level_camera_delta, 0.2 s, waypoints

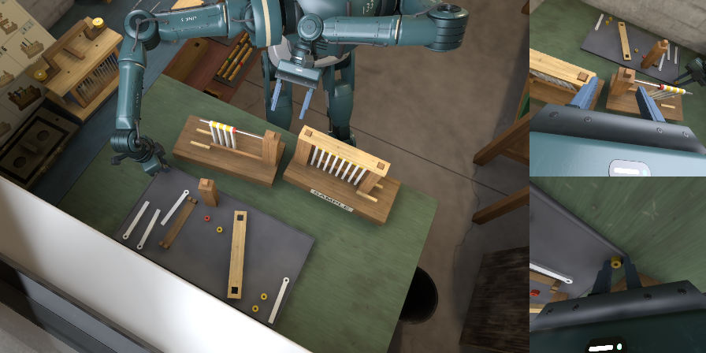R -304 1031 465, 23 97 10, -46 2 89, 22. L 74 806 527, -25 66 -71, -95 -2 32, 68. Base. Camera 1907, 1 92 38, 100 -1 0

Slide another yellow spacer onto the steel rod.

R498502506501501499501 L498500500499499499500 B500500500
